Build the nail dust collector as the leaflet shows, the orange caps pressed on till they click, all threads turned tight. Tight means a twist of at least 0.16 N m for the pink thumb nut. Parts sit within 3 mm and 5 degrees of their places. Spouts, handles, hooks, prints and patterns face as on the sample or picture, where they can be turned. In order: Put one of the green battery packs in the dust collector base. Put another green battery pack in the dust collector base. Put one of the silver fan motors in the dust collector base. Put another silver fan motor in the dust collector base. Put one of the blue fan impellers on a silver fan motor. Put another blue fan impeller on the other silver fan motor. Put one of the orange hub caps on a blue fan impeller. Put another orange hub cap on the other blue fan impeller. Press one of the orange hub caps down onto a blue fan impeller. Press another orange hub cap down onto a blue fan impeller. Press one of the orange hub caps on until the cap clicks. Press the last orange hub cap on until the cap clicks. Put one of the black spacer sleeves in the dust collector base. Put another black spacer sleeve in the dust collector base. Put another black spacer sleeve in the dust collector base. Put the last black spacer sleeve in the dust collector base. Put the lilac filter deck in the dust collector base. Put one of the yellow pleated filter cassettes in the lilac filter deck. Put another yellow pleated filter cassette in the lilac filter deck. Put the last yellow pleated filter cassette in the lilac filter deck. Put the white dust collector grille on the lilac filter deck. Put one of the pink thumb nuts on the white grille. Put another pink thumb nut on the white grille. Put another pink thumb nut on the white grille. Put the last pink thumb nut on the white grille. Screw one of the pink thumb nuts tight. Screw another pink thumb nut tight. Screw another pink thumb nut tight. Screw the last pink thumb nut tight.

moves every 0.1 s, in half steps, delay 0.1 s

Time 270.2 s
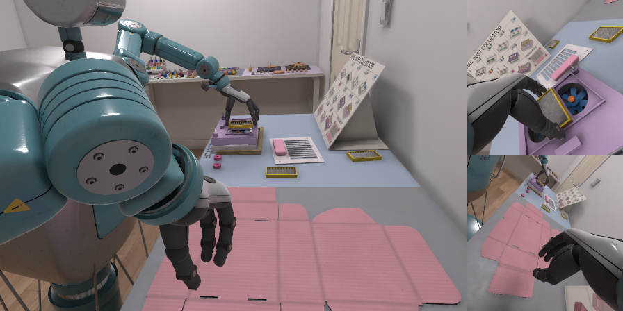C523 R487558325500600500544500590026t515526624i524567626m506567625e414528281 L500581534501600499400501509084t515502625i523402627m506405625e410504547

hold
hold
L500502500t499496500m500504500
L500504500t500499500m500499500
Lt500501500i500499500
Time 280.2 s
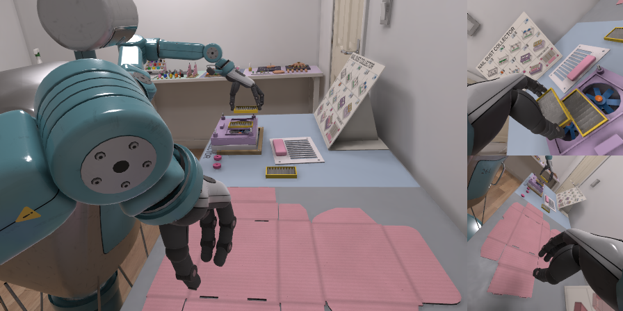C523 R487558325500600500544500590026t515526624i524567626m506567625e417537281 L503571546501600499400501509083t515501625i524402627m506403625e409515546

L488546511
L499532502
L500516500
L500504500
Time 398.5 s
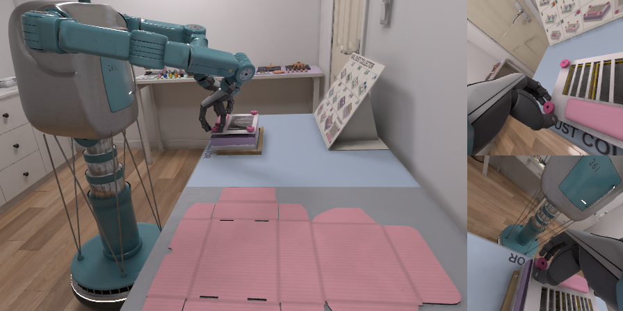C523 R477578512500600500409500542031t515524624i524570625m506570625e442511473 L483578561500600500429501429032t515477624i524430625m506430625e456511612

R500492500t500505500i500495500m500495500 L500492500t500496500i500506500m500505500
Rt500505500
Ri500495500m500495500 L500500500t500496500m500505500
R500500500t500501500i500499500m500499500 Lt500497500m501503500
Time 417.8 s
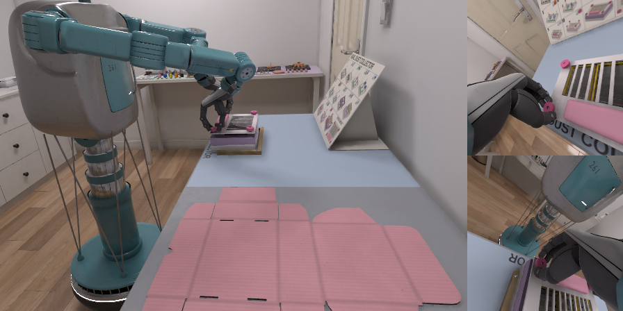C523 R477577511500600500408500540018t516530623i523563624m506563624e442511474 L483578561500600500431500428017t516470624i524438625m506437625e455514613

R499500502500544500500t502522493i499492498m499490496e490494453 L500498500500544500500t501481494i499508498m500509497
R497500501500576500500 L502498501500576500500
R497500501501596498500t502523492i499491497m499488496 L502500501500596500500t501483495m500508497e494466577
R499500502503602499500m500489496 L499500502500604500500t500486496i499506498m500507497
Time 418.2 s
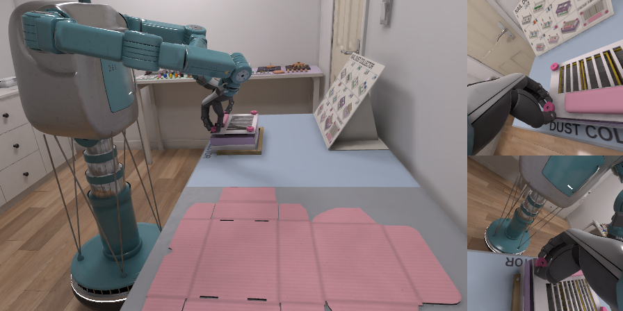C523 R477577511500600499430501571017t515531624i524562624m506563624e440510465 L483578561500600500409500458017t516470624i524439625m506438625e455511619

R500500500502602501500t502521493i498492498e455490407 L499498502500606500500t500489497i499503499m500505498e480464584
R500500500502596501500t502520493i498493498m500490496 L500500500498600499500t500492498i499502499m500504499
R500500500500588500500t502519494i499494498 L500500500498594499500t499493498m500503499e478466564
R500500500500582500500t501517495m499491497 L500500500499586502500t499494499
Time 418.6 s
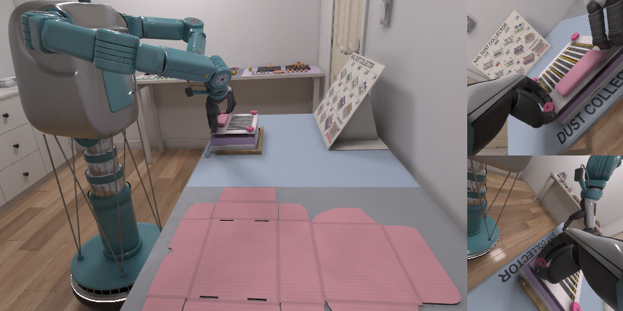C523 R477577511500600499494501600017t515531624i523562624m507563625e431509446 L483578561500600500405500530018t516470624i524437625m507437625e452504635

R500502500500574500500t501516495i499495499m499492497e483456470 L500500500499578502500
R500500500501568498500 L499500502499570502500t499492498i499504499m500505498
R500500500502562501500t502515496e495468490 L499500502500564500500
R500502500502558501500t502514496e492496490 L498500499500558500500e507456485
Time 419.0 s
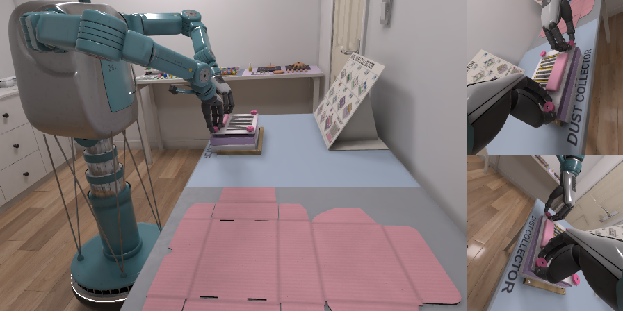C523 R477577511500600499545501589017t515531624i523563625m506563625e427500439 L483578561500600501435499576018t516470624i524437625m507436625e449496641

R500502500502552501500t502513496i499495498m500492497 L500500500500552500500e506466483
R500500500500546500500m500493497 L502500501498546499500t500492498i500505499m499506498e503494492
R500502500500546500500t501512497i500496499 L503498499500544500500e496536510
R500502500500554500500t501514496i499495499m499492497 L502500501500550500500
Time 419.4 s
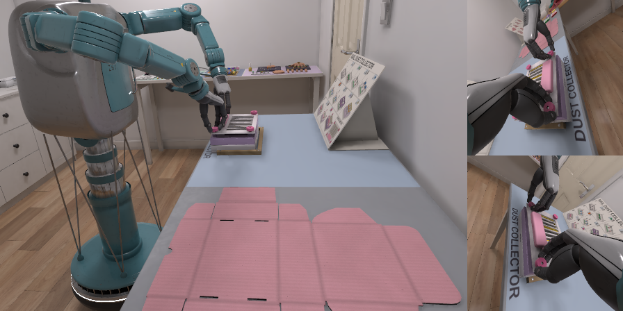C523 R477577511500600500573500568017t515531624i523563625m507564625e426501437 L483578561500600500466500594018t516470624i524437625m506437625e451490639

R502500501500562500500t502515495i499494498m499491496 L500500500500560500500t498492498i499503499m500504498
R502502501500572500500 L500498500500568500500t498493498
R503502499500580500500 L500498500500576500500t498494498m500503499
R501500498500588500500t502516495m500491497e529532547 L500500500500586500500
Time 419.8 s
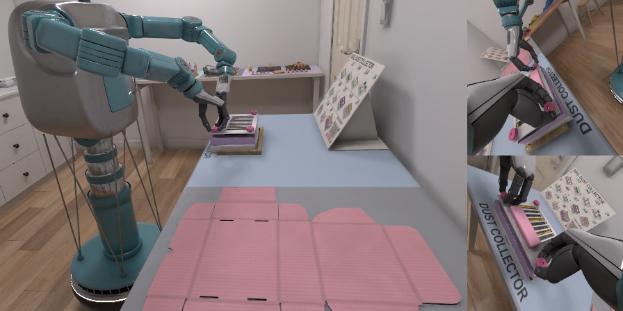C523 R477577512500600501596500527017t515531624i523562624m506563624e425508438 L483578561500600501510499600018t516470624i524437625m506437625e450503639

R501500498497596501500t502518494i499493498m500490496 L500500500500592500500t498493498m500504499
R501500498497602501500t502519494i499492498e543528577 L500500500500600500500t498491498i499505499m500505498e526514407
R501500498500604500500t502520494m500489496e540524582 L500500500500604500500t498490498
R501500498500600500500t502519494 L500500500501600498500
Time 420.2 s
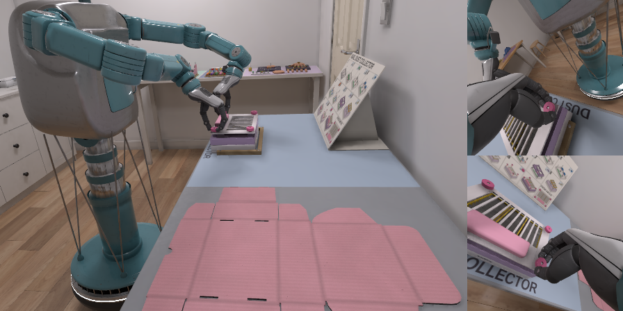C523 R477577512500600500591500459017t515531624i523562625m506563625e432515450 L483578561500600499570500571018t515470624i523437625m506437625e454509625

R500500500498586499500t501513496i499495498m500493497e524516570 L498500499501586498500t499494498i500503499m500504498
R498500499497554501500t500504499i500499500m499498499e519498545 L498498499503554499500t500498500i500501500m500501500
R498500499498522499500t500499500i500501500m499501500 L500498500503522499500t500501500i500499500m500499500
R500496500i500502500m500501500e507484504 L500496500503506499500i500498500m500498500
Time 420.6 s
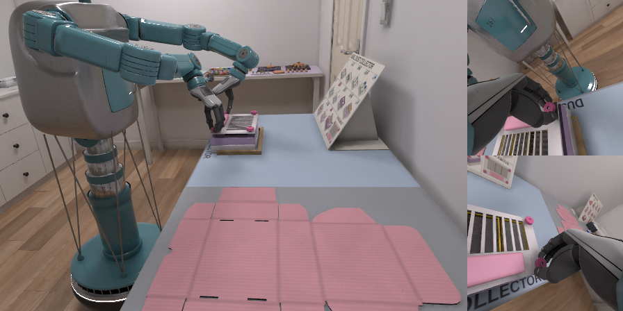C523 R477577512500600500559500419019t515530624i524563625m506564625e438518464 L483577561500600499596501528020t516472625i524437626m506437626e456510607

R500494500500492500500t500499500i500502500m500502500e503478495 L500494500503494499500t500501500i500498500m500498500
R501496498500462500500t500498500i500502500m500502500e497474472 L500494500501464498500t500502500i500497500m500497500
R501498498500432500500t500497500i500502500m500503500 L500498500500432500500t500504499i500496500m500496500
R498500499501410503500 L499500502500412500500t500503500m500496500e490494598
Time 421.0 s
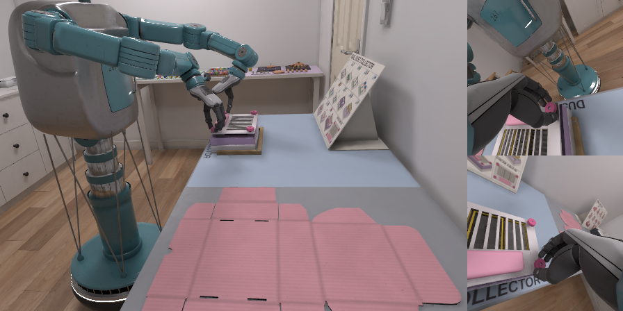C523 R477577511501600500572499431024t515527624i524565625m506566625e438514462 L483577561501600500590499543025t516473625i524434626m506433625e456509610

R498500499502402501500 L500500500500404500500i500498500m500498500
R500498500500402500500i500501500 L500498500499402502500i500499500
R499498502500404500500t500499500i500502500m500501500 L500500500497406501500e474480585
R500500500502410501500 L503502499498412499500
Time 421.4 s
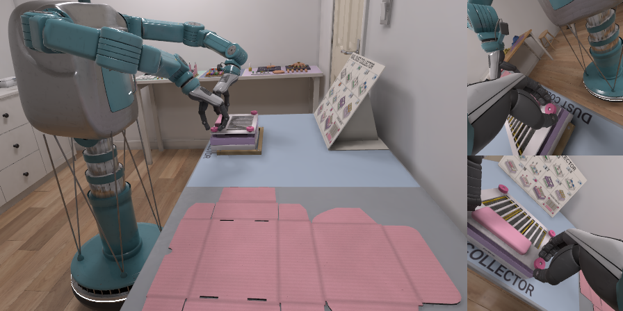C523 R477576512500600499600500493027t515525624i524567625m506568625e432508447 L483576561500600501542499591030t516476625i524431625m507431625e453508630

R501500498503416499500 L500504500500418500500
R501500498502424501500 L499504502500426500500m500499500e491454530
R500500500502430501500i500501500 L500502500500432500500m500498500
R502500501502440501500e500460496 L500500500499442502500
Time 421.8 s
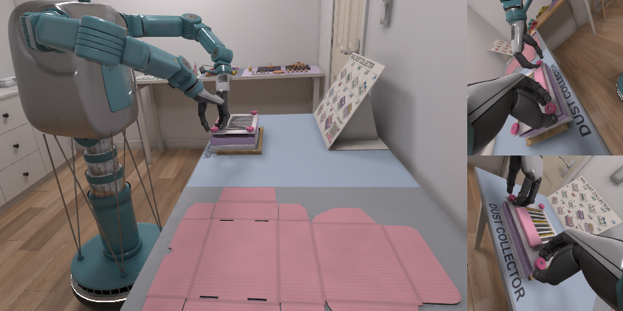C523 R477576511500600499587501550029t515525624i524568625m506569625e426503438 L483577561501600501486499599030t516476625i524431625m506431625e450500641

R501500498501448498500 L498498499499450502500e500470500
R500500500500452500500 L497500501499452502500m500501500e494512513
R502500501500452500500 L500500500500452500500m500501500
R503498502500454500500e506496509 L503500499500452500500
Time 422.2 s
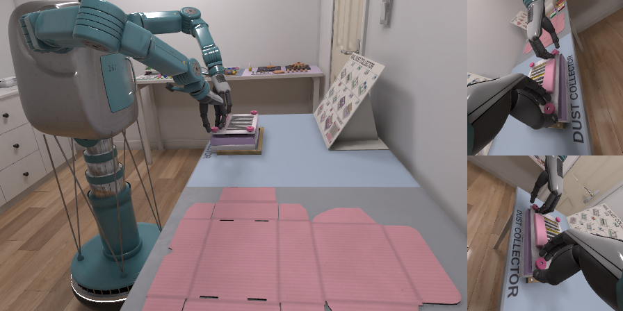C523 R477577511500600500561500579029t515525624i524569625m506569625e427494439 L483577561500600501451499587030t516476625i524431625m506430625e449494641

R502498501500450500500e496542495 L503500499500446500500
R498502499500440500500 L503500499500436500500
R498502499500428500500 L503500499498426499500
R499498502500420500500 L503498499498420499500
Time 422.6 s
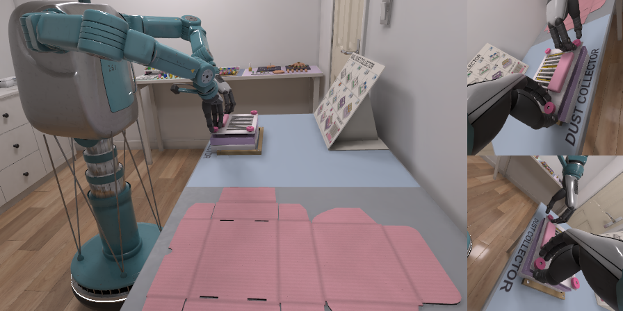C523 R477577511500600499526500597029t515525624i524569625m506569625e428500439 L483577561499600501420499559030t516476625i524431625m506431625e448502643

R498500503502414501500 L500500500500414500500
R499502502500410500500e538524564 L500500500500408500500t499500500e522532436
R500502500500406500500 L500502500502402501500
R500502500498400499500m500502500 L500502500502400501500e522520412
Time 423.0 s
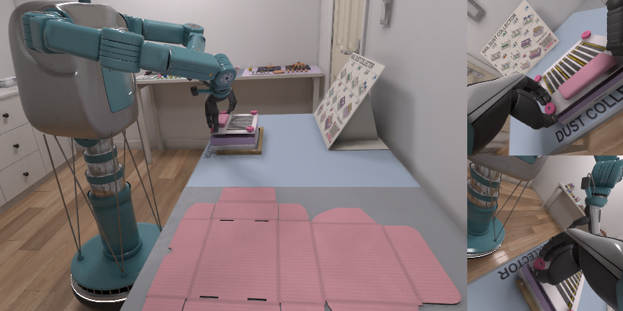C523 R477576511500600500464500593029t515525624i524569625m506568625e433508448 L483576561500600499400500499030t515476625i524431625m506431625e451510634

R500502500498400499500m500501500 L500502500502400501500
R500500500498406499500 L500500500503406499500e511516419
R500502500498426499500t500504500i500497500m500496500 L497502501502426501500t500495500i500505500m500504500e509500434
R501504498497460498500 L500504500500460500500t500494500
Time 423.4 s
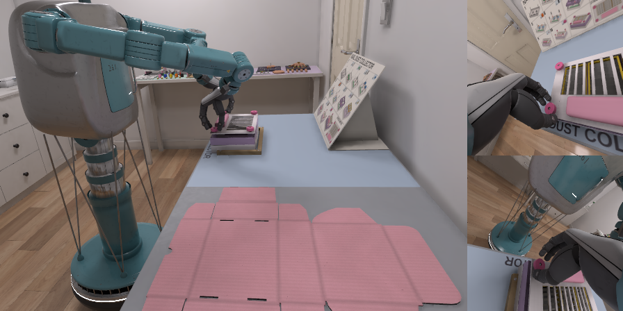C523 R477576512499600502413499550030t515525624i524569625m506570625e441510468 L483577561500600500424500436030t515476625i524431625m506431625e455515617

R501506498t500504500i500497500m500496500 L500506500i500505500m500505500
Rt500503500i500497500m500497500 Lt501495498i500502499m500502499
Rt500501500i500501500m501500500 Lt501486496i499506498m500505498
R500502500t501508498i499498500m500497499 Lt502478492i498510496m500508496
